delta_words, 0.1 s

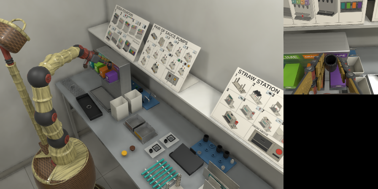R -263 987 1498, 59 65 47, 62 0 -79, 34. Base. Camera 1398, -1 65 76, 100 2 0

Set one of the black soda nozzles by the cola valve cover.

R left 44 up 5 away 57 tipaway 0 close 4 B500500500
